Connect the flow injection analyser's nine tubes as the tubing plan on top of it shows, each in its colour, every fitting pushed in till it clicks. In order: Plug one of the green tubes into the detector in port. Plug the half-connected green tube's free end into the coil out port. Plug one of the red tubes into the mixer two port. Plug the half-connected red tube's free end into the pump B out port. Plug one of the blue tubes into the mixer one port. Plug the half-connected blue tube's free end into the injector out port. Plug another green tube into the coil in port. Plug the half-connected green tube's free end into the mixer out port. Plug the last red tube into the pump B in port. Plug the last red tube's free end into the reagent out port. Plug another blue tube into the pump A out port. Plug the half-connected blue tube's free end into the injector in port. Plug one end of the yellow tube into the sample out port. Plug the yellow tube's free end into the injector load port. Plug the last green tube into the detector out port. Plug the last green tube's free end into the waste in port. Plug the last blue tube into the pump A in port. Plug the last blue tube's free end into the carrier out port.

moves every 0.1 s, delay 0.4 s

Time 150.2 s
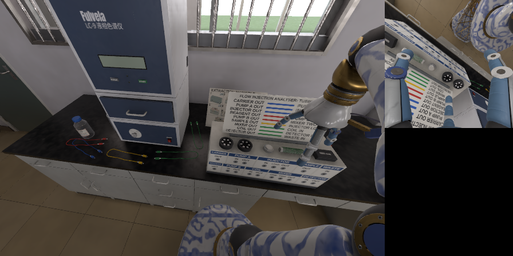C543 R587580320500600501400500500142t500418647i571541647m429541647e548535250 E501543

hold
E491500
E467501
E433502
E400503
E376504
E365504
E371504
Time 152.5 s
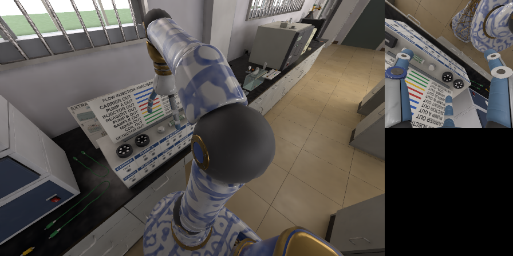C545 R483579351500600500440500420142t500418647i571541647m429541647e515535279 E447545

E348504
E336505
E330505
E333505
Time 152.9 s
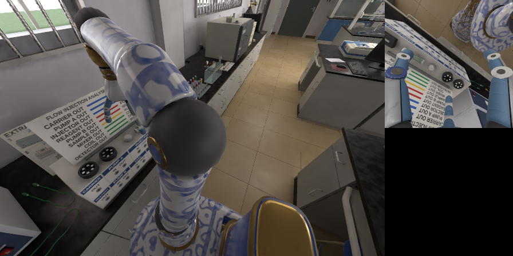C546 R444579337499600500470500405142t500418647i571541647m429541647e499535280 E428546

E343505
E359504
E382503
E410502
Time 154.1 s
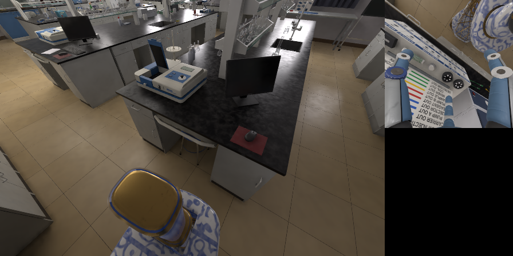C548 R391578186500600499591500458142t500418647i571541647m429541647e455534233 E345548

E506500
E522500
E546499
E573499
E600499
E625499
E645499
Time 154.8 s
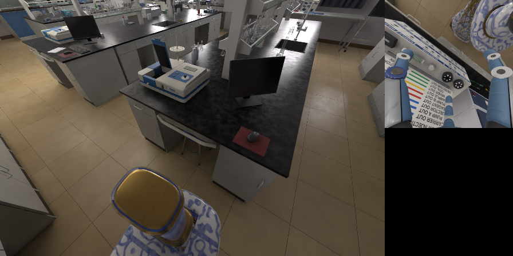C548 R389578191500600499589500454142t500418647i571541647m429541647e455534235 E348548

E661499
E672499
E677499
E676499
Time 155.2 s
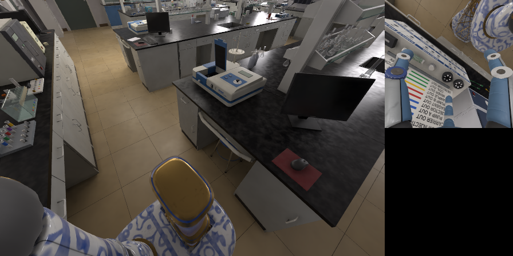C548 R383578243499600500562500421142t500418647i571541647m429541647e461534255 E373548

E670498
E659498
E643499
E620499
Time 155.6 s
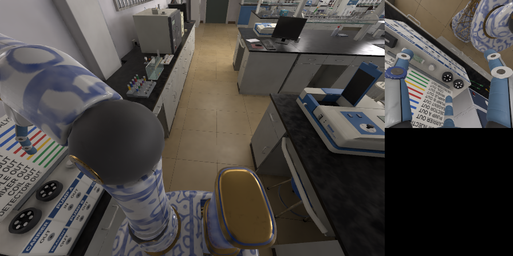C548 R421578320499600500494500400142t500418647i571541647m429541647e487534278 E414547

E595500
E566500
E538500
hold
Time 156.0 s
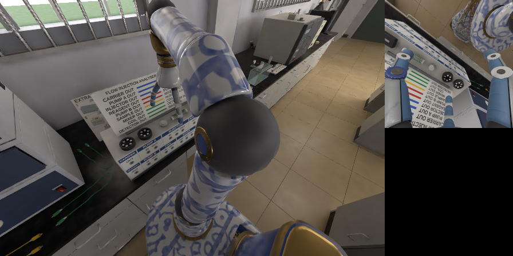C547 R495578353500600501432500426142t500418647i571541647m429541647e520534278 E453547

hold
hold
hold
hold
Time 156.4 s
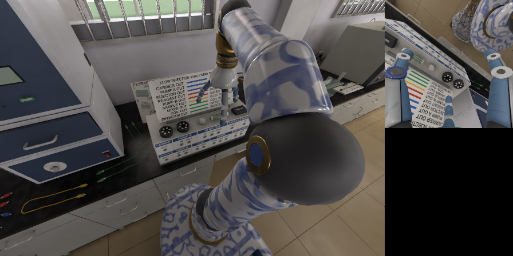C547 R529578351500600501415500448142t500418647i571541647m429541647e532534271 E469547

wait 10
R496509500499500502500t500503500i497499500m503499500
R492519501497499505500t500509500i493496500m507496500
R489529501495499507500t500512500i490494500m510494500
R486535502495498508500t500510500i491494500m509494500
R484540502494498509500t500507500i491495500m509495500
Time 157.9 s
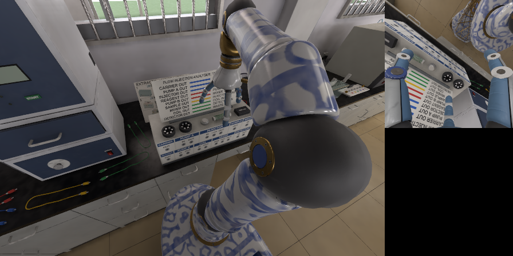C547 R530578350500600501414500449142t500418647i571541647m429541647e532534271 E470547

R482544502493498511500t500505500i491495500m509495500
R482546502493498511500t500505500i491495500m509495500
R482546501493499511500t500506500i491495500m509495500
R482546501494499511500t500507500i491495500m509495500
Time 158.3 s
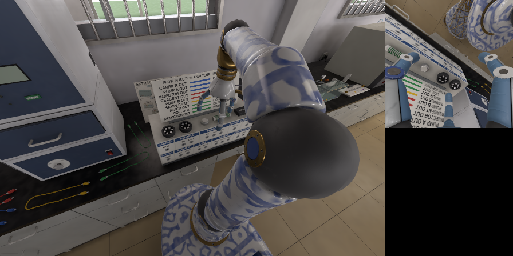C547 R525590351491599494415489448123t500431647i560535647m440535647e531534273 E470547

R482545502494498511500t500508500i491495500m509495500
R483543502494498510500t500508499i490494498m510494498
R485539502495499509500t500508499i490494494m510494494
R488532501496499508500t500508500i490494490m510494490
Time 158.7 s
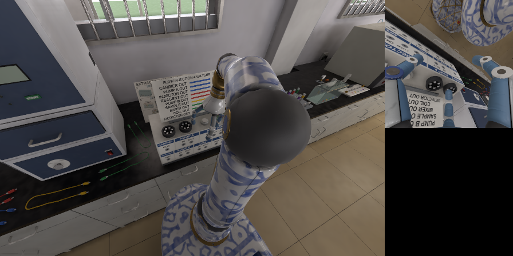C547 R517609351476595483420470448102t500438647i549529647m450529647e524534283 E470547

R491524501497499506500t500509500i489494488m511494488
R495512500498500503500t500511494i490494492m510494492
R498504500t500512490i491495496m509495496
Rt500512488i492495499m508495499
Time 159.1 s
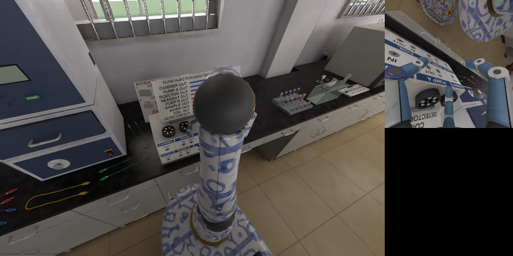C547 R509628352463589473427454449076t500448646i537521645m463521645e515536298 E470547

Rt500511492i495497499m505497499
Rt500508496i495497500m505497500
Rt500506499i495497500m505497500 B495500494
Rt500505500 B484501479
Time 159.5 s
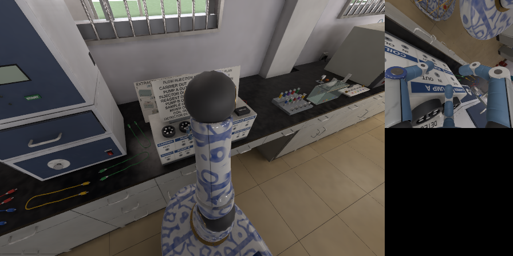C547 R506634352458586470430448450047t500462641i524514633m476514633e512539305 E470547

R501499498t500504500 B471503463
Rt500507500 B465504456
Rt500503498i496498497m504498497 B469504461
Rt500507495i490495493m510495493 B480502474
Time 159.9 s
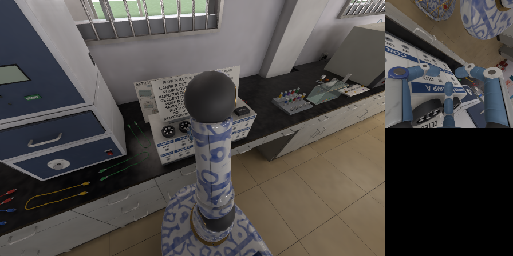C547 R507634352458586470430448450029t500474633i518510633m482510633e512539304 E470547

Rt500501499i499500499m501500499 B492502491
Rt500501502i504502503m496502503 B497507499
Rt500499503i506503504m494503504 B497515500
B496523500
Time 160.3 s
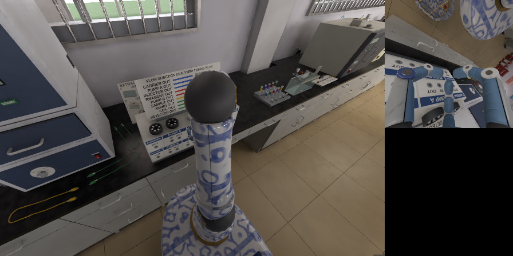C547 R506634352458586470430448450019t500480633i515508632m485508632e512539305 E470547

B494530500
B493536500
B492541500
B492544500
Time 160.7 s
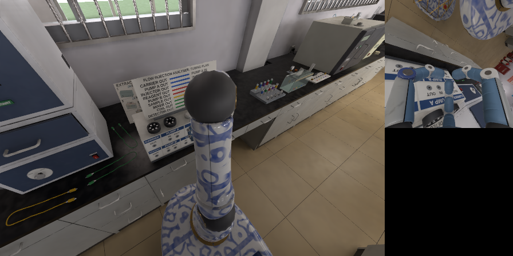C547 R506634352458586470430448450018t500482632i514508632m486508632e512539304 E470547

B491547500
B491548500
B491548500
B492544500
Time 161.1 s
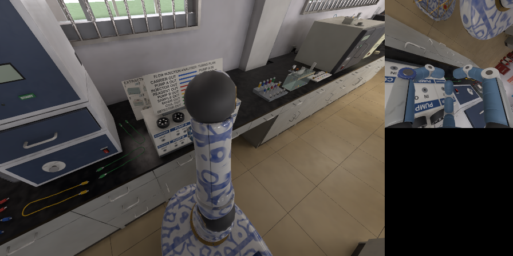C547 R506634352458586470430448450019t500482633i515509633m485509633e512539305 E470547

B492541499
B493537499
B494531500
B495524500
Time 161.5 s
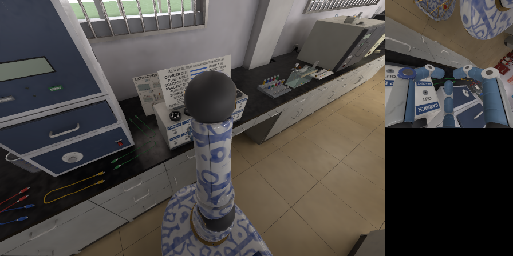C547 R506634352458586470430449450019t500482633i515509633m485509633e512538305 E470547

B497515500
B499508500
hold
hold
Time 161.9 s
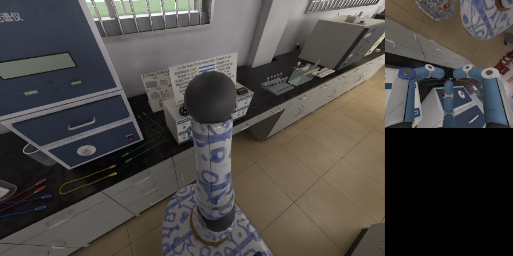C547 R506634352458586470430449450019t500482633i515509633m485509633e512538305 E470547

hold
hold
hold
Rt500501503
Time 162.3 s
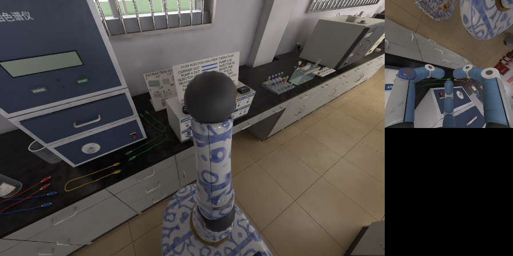C547 R506634352458586470430449450019t500482633i515509633m485509633e512538304 E470547

Rt500511506
Rt500517498
Rt500523486
Rt500523484
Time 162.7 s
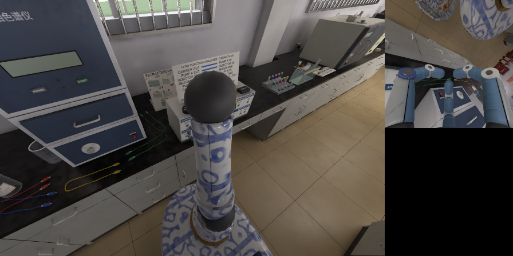C547 R506634352458586470430448450019t500482633i515509633m485509633e512539304 E470547

Rt500521482
Rt500518481
Rt500514482
hold
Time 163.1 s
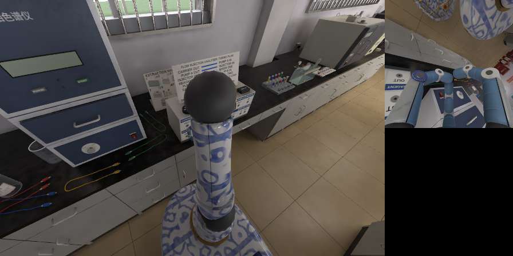C547 R506634352458586470430448450008t500500631i515509633m485509633e512539304 E470547

hold
R490503501
R478507503
R466511505
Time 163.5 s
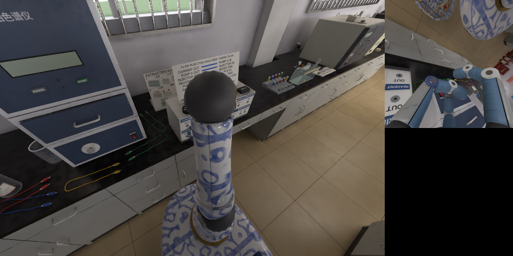C547 R506634352458586470430448450024t500525607i515509633m485509633e512539304 E470547

R459514506
R454516506
R450517507
R448517508
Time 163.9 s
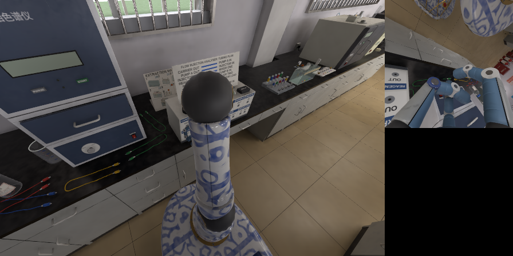C547 R500636353458586470430448450026t500528602i515509633m485509633e511539305 E470547

R449517508t500500499
R449517507t500500498e474512509
R448517507t500500499
R448517507
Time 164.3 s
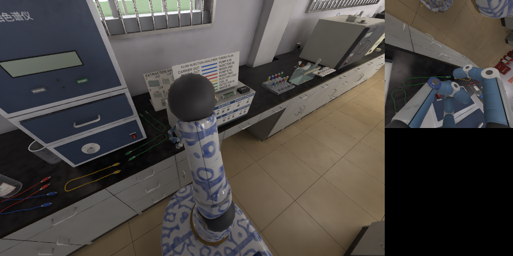C547 R480643355459586469430448450026t500528602i515509633m485509633e503542308 E470547

R448517508t500500501
R449517508t500500501
R449517508t500500502
R448518508t500500501e473523507
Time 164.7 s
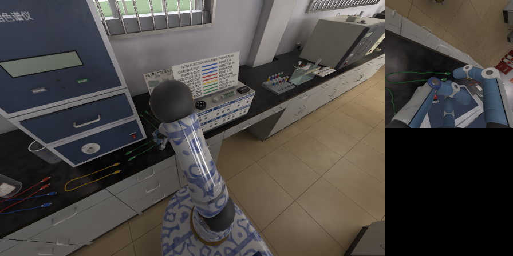C547 R458651358459586469430448450026t500528601i515509633m485509633e493547313 E470547

R448518508
R449517507
R451516507t500500498
R461517506
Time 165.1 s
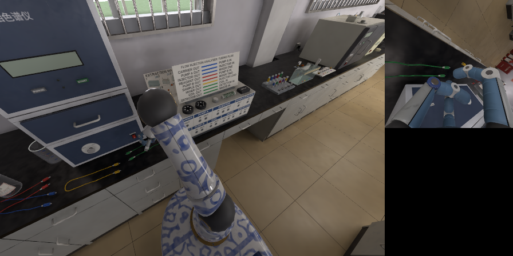C547 R436658361459586469430448450026t500528602i515509633m485509633e482555318 E470547

R473519504
R486520502
R494521502t500500501
R499513501
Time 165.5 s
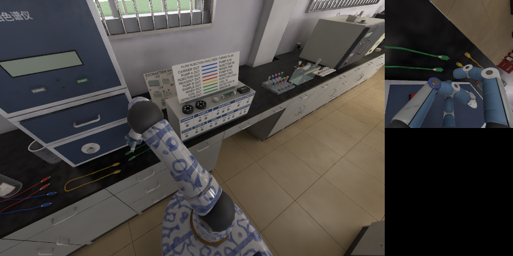C547 R415665364459586469430448450026t500528601i515509633m485509633e471566321 E470547

R500505500501501500500t500500502
R501500500
hold
R501501500
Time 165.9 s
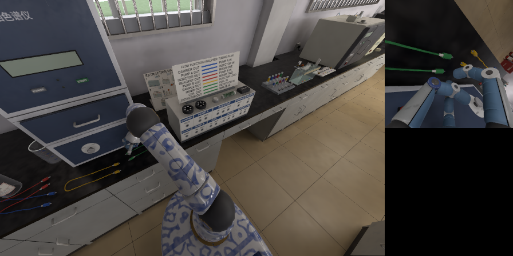C547 R409674365458585469430448450026t500528601i515509633m485509633e467574324 E470547

R505508498500501500500t500500498e497501499
R509517497500503500500
R509523496500504500500
R508524497500503500500
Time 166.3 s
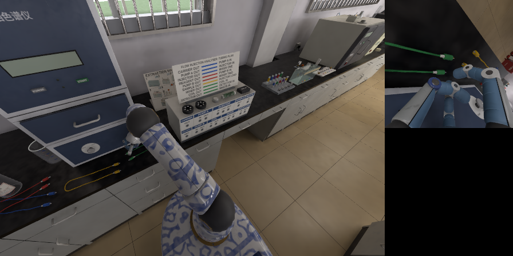C547 R410674365458586470430448451026t500528603i515509633m485509633e467574324 E470547

R505521498t500500501
R502516500
R500508500t500500501
Rt500500501
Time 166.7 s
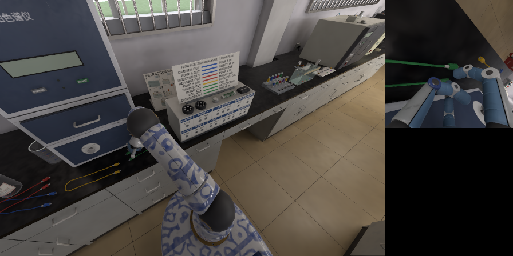C547 R412682363457586472428448454026t500528601i515509633m485509633e466576325 E470547

hold
hold
Rt500500499i492495502m508495502
Rt500500498i490494498m510494498
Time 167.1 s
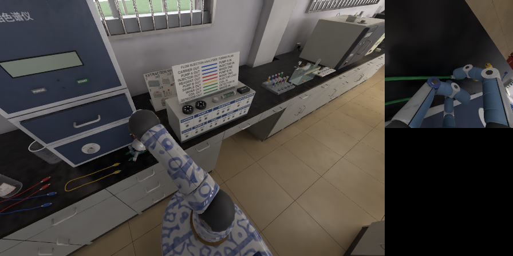C547 R413688363457586472428448454026t500528602i515509633m485509633e466579327 E470547

Ri486492488m514492488
Ri486492488m514492488
Rt500500501i486494487m514494487
Ri485498487m515498487
Rt500500502i484500487m516500487
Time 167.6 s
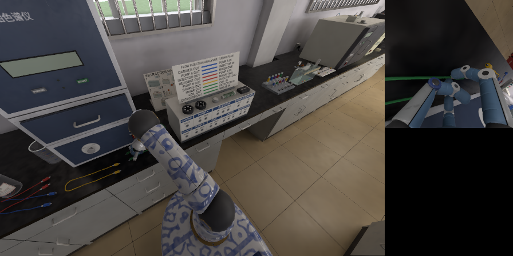C547 R413688363457586472428448454021t500528602i512507634m488507634e466579327 E470547

hold
hold
R500487500500501500500m516500489
R500474500500503500500
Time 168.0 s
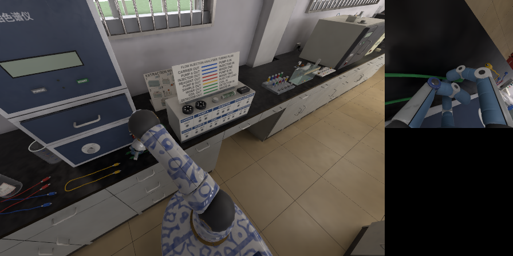C547 R413688363457586472428448454013t500529601i508499628m492499628e466579327 E470547

R498467501500507500500e505478485
R496465502500513500500e505476481
R493462503500520500500e506472476
R492459504500525499500
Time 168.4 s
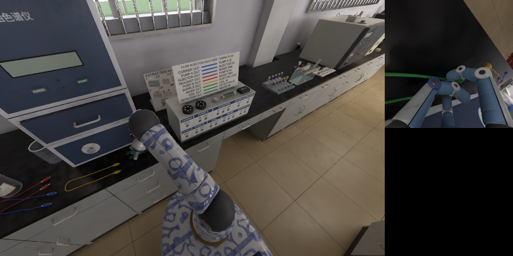C547 R413686363457586472428448454013t500528603i508500628m492500628e466578326 E470547

R492458504500527499500
R491458505500528499500
R491457505501528499500
R491458504501528499500
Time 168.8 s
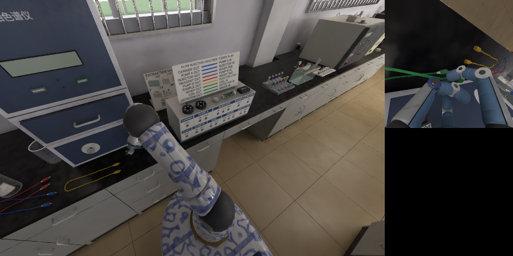C547 R412671364452586481420448469013t500529603i508500628m492500628e469567318 E470547

R491458504500528500500
R490457504500528500500e498490466
R491454503501524499500e497494467
R493450501501520499500e500494472
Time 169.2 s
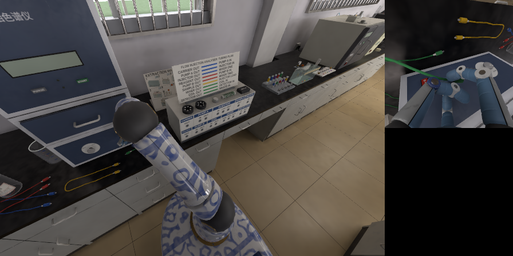C547 R408653367449586502414449503013t500529603i508500628m492500628e472555305 E470547

R497442500500514500500e505493478
R499436498500509500500
R501434497500505499500
R501433496500504499500
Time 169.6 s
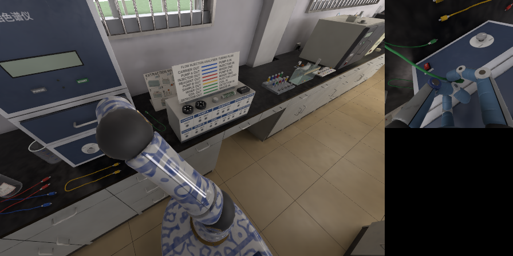C547 R404634369454586521421450536013t500529603i508500628m492500628e473550292 E470547

R501435496500504500500
R501436497500504500500e501499501
R501444497500503500500
R500456498501502501500
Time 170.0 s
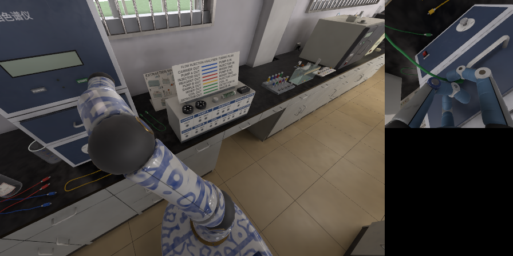C547 R404611368457586527428450547013t500529603i508500628m492500628e476547285 E470547

R501465499502501502500
R501473499502500502500
R501476499502500503500
R501477500503500504500
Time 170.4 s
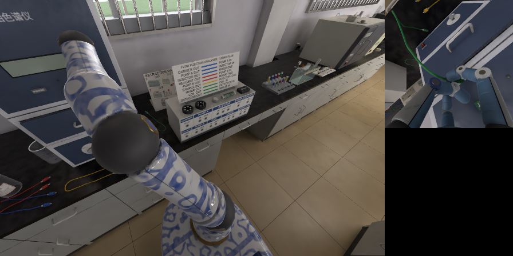C547 R405581367459586530431449552013t500528603i508500628m492500628e478546285 E470547

R502477499503500504500
R501477499504500504500
R501477499504500505500
R502477500504500505500
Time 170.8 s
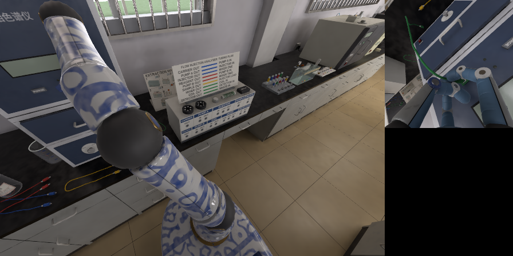C547 R405568366457584533434445551013t500529603i508500628m492500628e480545286 E470547

R509477508504502505500
R515476516504504505500e505498503
R519474520504505506500
R520474521505506506500
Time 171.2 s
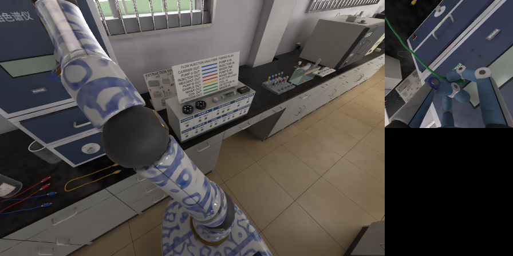C547 R406558366451579538437439548013t500529603i508500628m492500628e483543285 E470547

R520483521504506504500
R519494522502506501500
R521500525501506500500
R523500527501507501500
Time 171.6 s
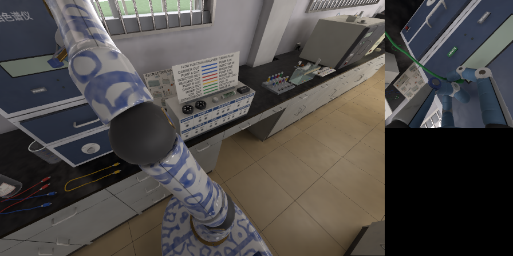C547 R410549370448574543443432547013t500529603i508500628m492500628e486542286 E470547

R523499526501507501500
R520500523501506501500
R518500522501506500500
R519500521501506500500
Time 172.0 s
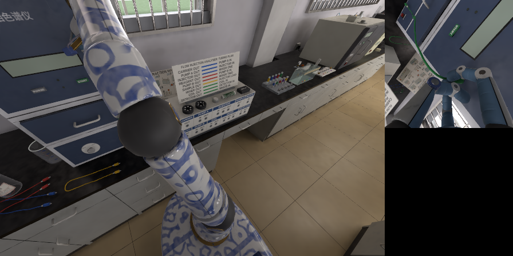C547 R420543381450569551451428549013t500529603i508500628m492500628e488541289 E470547

R519500522501506501500
R518499521501506501500
R515499517501505500500e495505510
R511500513501503500500e495504508
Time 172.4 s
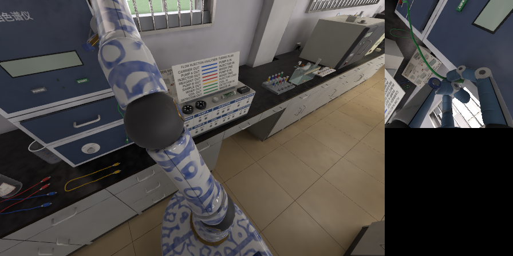C547 R428543392454568557457427553013t500528603i508500628m492500628e488542293 E470547

R506500508501502500500e498502504
Re500500501
hold
hold
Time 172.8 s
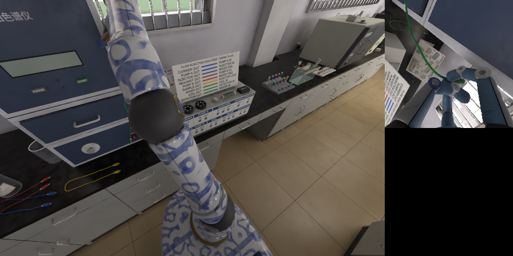C547 R435543400457567561462426555013t500529603i508500628m492500628e487543298 E470547

hold
hold
hold
hold
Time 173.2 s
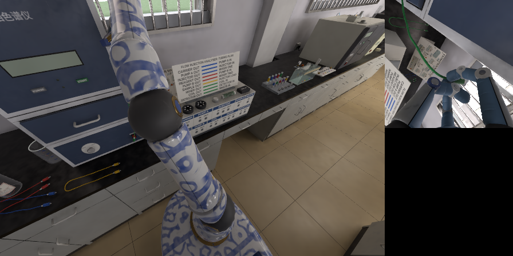C547 R438543403459567562463426556013t500529603i508500628m492500628e487544299 E470547

hold
hold
hold
hold
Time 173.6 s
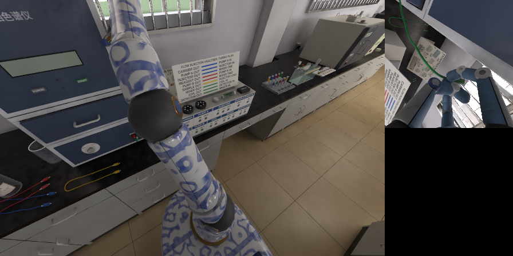C547 R438543403459567562463426555013t500529603i508500628m492500628e487544299 E470547

hold
hold
hold
hold
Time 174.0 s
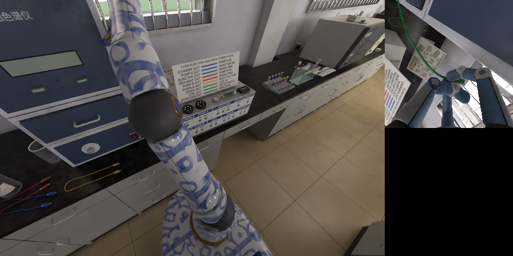C547 R438543403459567562463426555013t500529603i508500628m492500628e487544299 E470547

hold
hold
hold
hold
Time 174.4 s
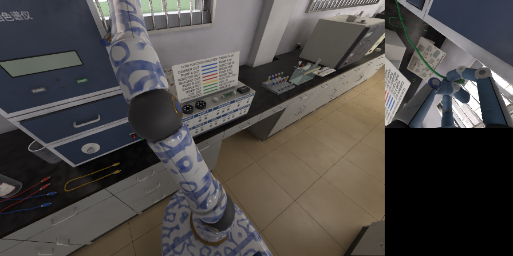C547 R438543403459567562463426555013t500528603i508500628m492500628e487544299 E470547

hold
hold
hold
hold
